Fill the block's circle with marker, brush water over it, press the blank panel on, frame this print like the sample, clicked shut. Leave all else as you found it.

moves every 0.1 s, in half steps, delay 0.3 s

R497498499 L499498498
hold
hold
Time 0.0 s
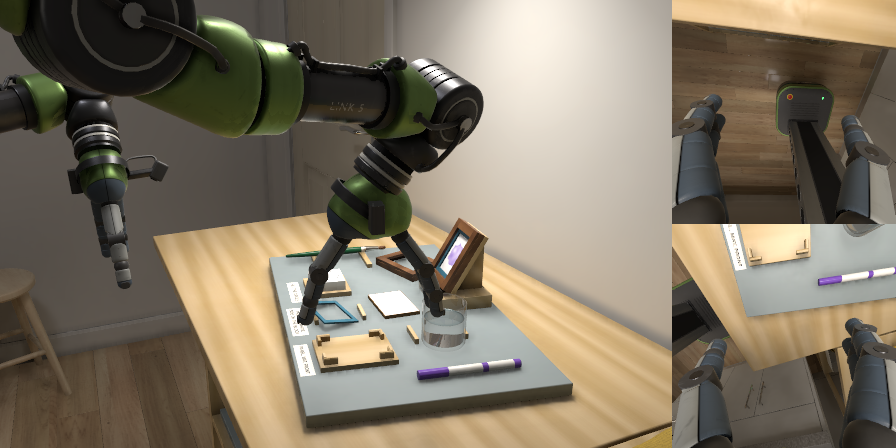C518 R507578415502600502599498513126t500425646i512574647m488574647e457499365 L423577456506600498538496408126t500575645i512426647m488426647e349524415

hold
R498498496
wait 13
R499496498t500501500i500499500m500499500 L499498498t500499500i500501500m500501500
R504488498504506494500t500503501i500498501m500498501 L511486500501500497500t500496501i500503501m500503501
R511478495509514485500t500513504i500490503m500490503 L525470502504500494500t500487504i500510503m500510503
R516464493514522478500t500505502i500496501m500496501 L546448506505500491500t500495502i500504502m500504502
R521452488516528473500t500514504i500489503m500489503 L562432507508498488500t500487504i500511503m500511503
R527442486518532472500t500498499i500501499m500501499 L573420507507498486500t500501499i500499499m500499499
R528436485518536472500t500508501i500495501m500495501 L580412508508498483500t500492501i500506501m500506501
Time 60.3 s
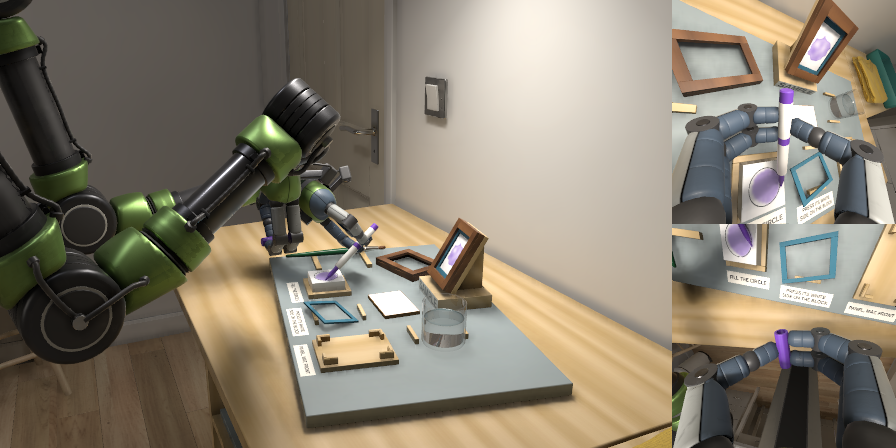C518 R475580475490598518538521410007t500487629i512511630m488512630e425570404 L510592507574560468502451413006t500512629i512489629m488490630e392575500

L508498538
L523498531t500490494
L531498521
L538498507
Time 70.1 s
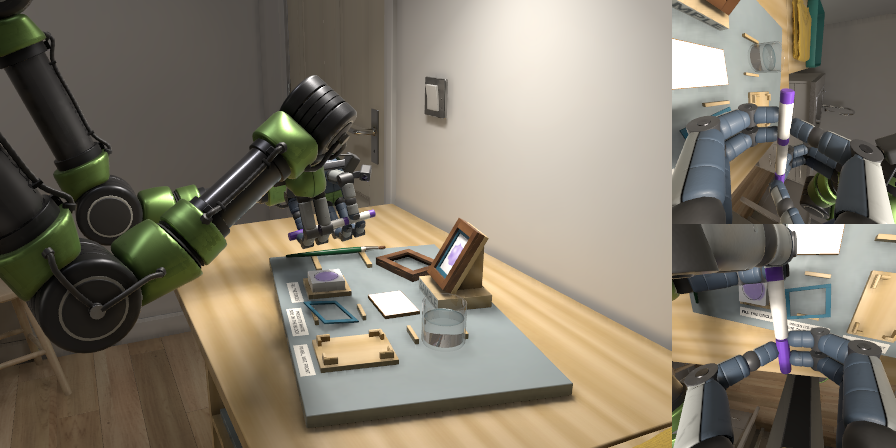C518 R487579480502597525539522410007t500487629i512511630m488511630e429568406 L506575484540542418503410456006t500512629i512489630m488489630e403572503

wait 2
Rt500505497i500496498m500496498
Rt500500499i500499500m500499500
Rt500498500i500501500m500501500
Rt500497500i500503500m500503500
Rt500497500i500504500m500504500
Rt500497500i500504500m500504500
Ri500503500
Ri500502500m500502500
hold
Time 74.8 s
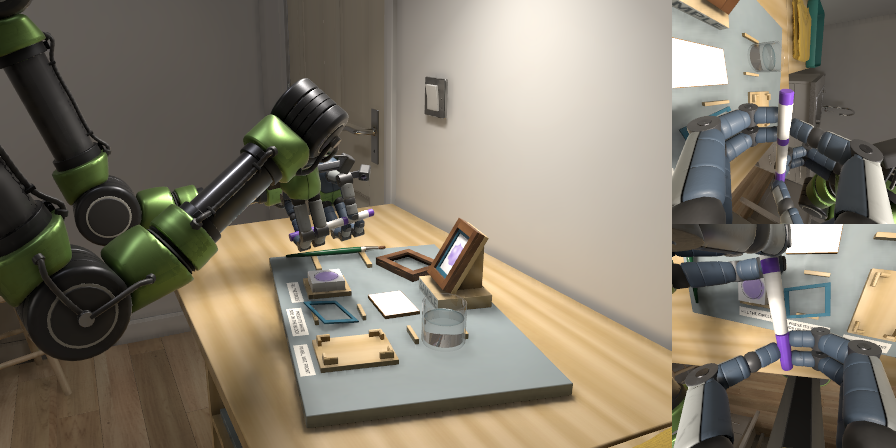C518 R485579479504597526539522411006t500489627i512511630m488512630e427569405 L505575484540542418503410456005t500511628i512489630m488490630e403572503

R507496501500500500500t500517487i500486492m500485492 Lt500483488i500515492m500514492
hold
R507496501
hold
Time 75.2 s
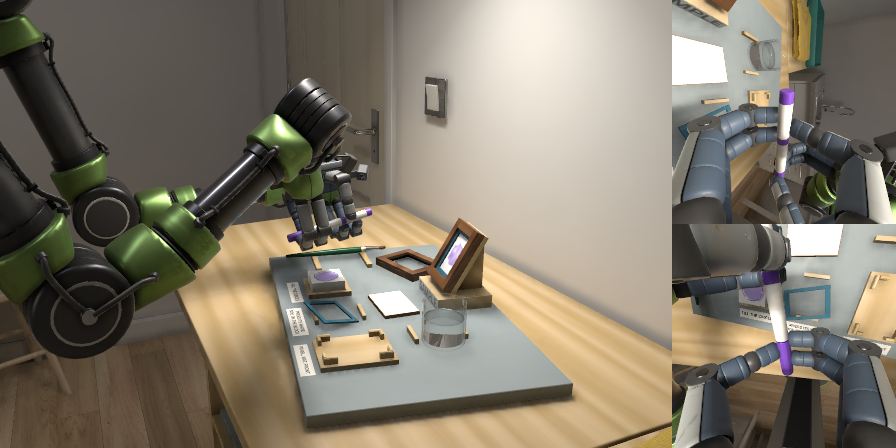C518 R486579479504597526539522411006t500489628i512511630m488512630e428569405 L504575483540542418503410455005t500511628i512489629m488490630e402573503

hold
hold
hold
hold
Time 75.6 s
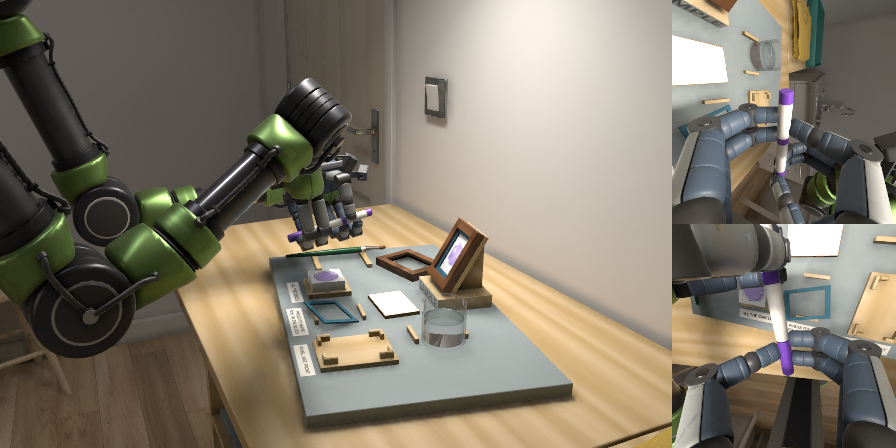C518 R486579479504597526539522411005t500489627i512511630m488512630e428569405 L505575484540542418503410456005t500511627i512489630m488490630e402573503

R502496499t500514491i500487493m500486492 L493500494t500485490i500513493m500513492
R499496498t500512493i500489494m500488493 L497500497t500487492i500512494m500512493
R497496497t500511494i500490495m500489494 L499500498t500489493i500511495m500511494
R494498496t500510495i500491495 L502500499t500489494i500510495m500510494
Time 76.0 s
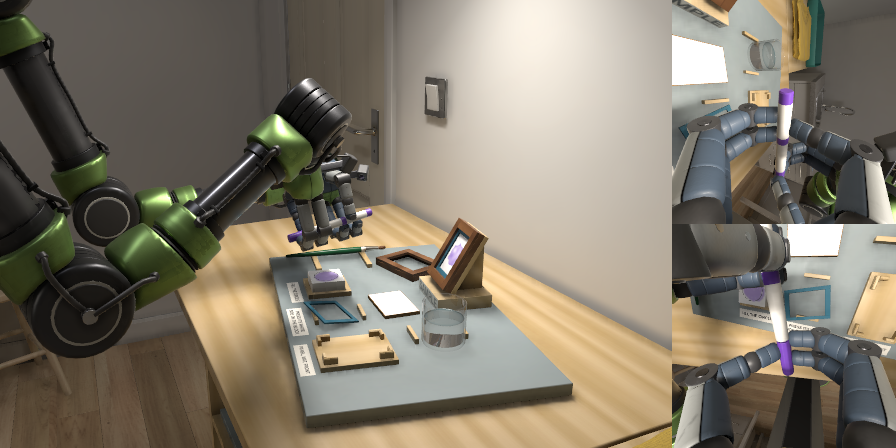C518 R486579479504597526539522411005t500489627i512511630m488512630e428569405 L505575483540542418503410456005t500511627i512489630m488489630e402573503

Rm500490495 L502498499t500490495m500509495
Rt500510494i500492495m500491495 Lt500491495i500509495
Rt500510494
Rt500509496i500492496m500492496 Lm500508495
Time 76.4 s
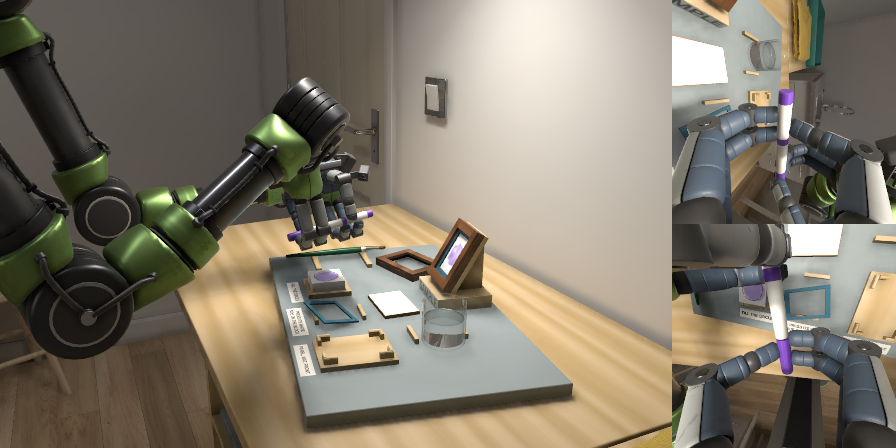C518 R486579479505596526539522411006t500489628i512512630m488512630e427569405 L505575483540542418503410456005t500511628i512489630m488489630e403572503

Lt500491495
Rt500509495
hold
hold
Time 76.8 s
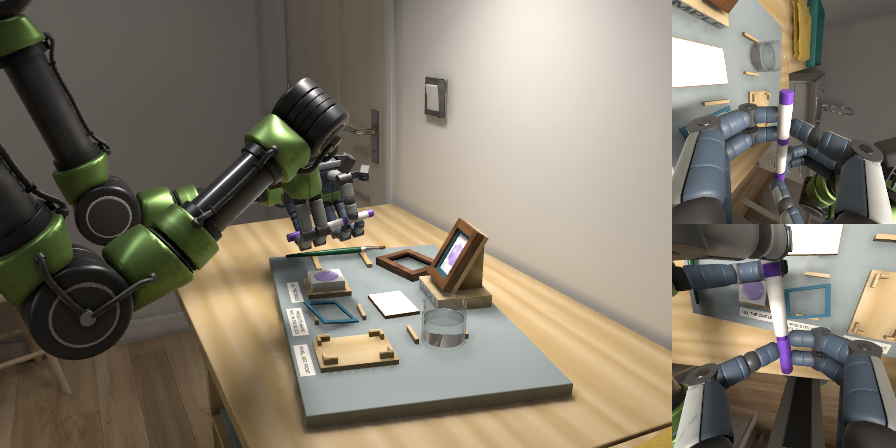C518 R486579479504596526539522411007t500488628i512512630m488512630e427569405 L505575484540542418503410456005t500512628i512489630m488489631e403572503

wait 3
L497498497
R499498498
hold
L497500497
hold
hold
L497498499
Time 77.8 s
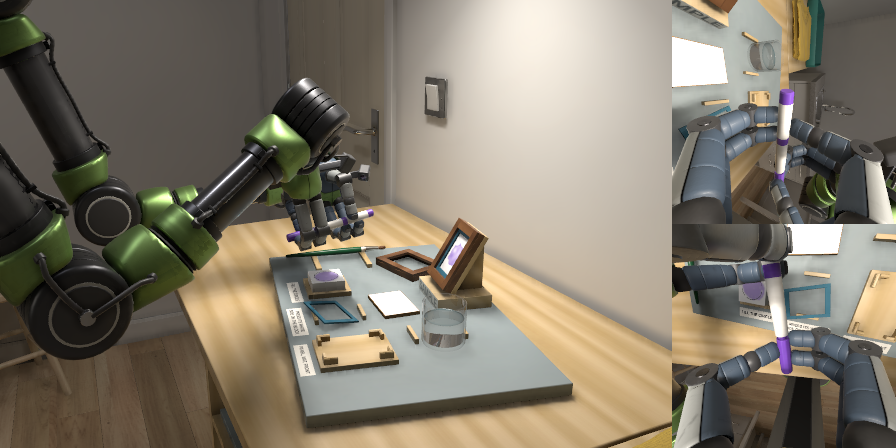C518 R486579479504596526539522411007t500488629i512512630m488512630e427569405 L505575483540542418503410456005t500512628i512489630m488489631e403572503

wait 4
Lt500492496
hold
hold
Rt500505497i500496498m500496498
Rt500499500i500499500m500499500
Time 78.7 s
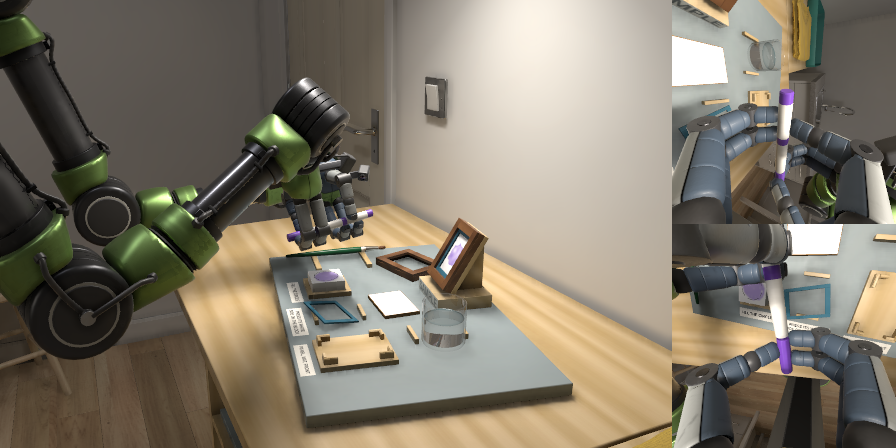C518 R486579479504596526539522411007t500488629i512512630m488512630e427569405 L505575483540542418503410456006t500512628i512489630m488489631e403573503

Rt500498500i500501500m500501500
Rt500497500i500503500m500503500
Rt500497500i500504500m500504500
Rt500497500i500504500m500504500
hold
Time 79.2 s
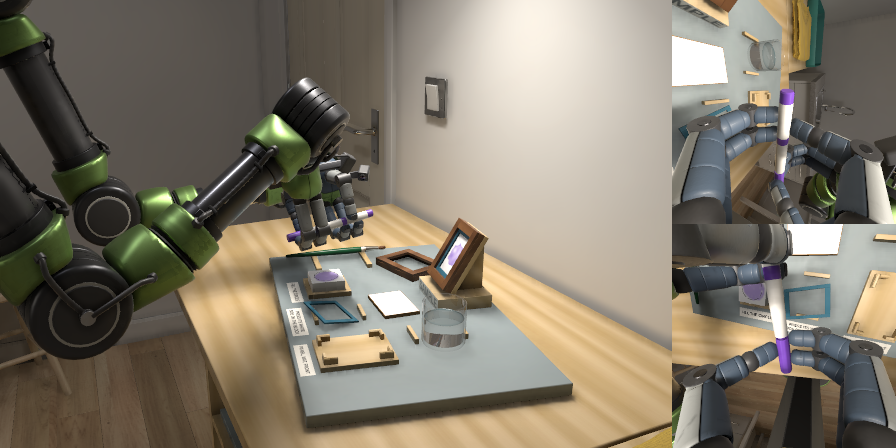C518 R486579479504596526539522411010t500486629i512513631m488513631e427569405 L505575483540542418503410456006t500512628i512489630m488489631e403573503

Rt500498500
hold
hold
hold
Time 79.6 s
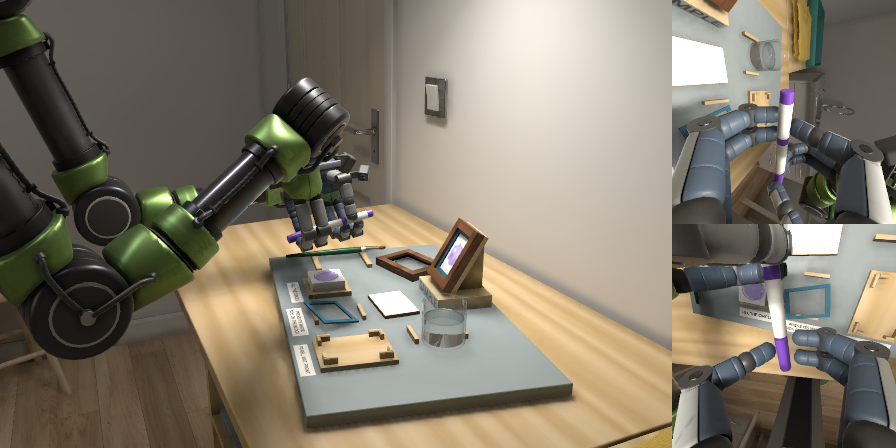C518 R486579479504596526539522411018t500482629i512517631m488517631e427569405 L505575483540542418503410456006t500512628i512489630m488489630e403573503

R494500496499498498500
R490500493
R489500494501498497500
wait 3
R499500498
